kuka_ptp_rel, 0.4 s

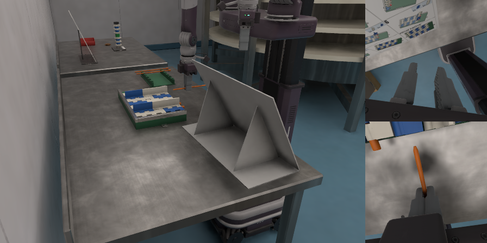R joints -27 52 38 88 -1 3 28, 354 -39 68, -1 -1 -100, 0 -100 1, 5. L joints 19 14 4 148 2 15 130, 269 258 311, -1 -1 -100, -49 -87 1, 30. Torso joints 911. Base. Camera 857 1133 520, -34 -83 -44, -93 38 0

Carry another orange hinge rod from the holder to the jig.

R: PTP_REL {A1 -1.23, A2 6.03, A3 -1.58, A4 -6.18, A5 0.38, A6 1.71, A7 0.85}
R: GRIP(0.0)
L: PTP_REL {A1 -0.01, A2 -0.08, A3 0.02, A4 0.11, A5 0.00, A6 -0.07, A7 0.01}
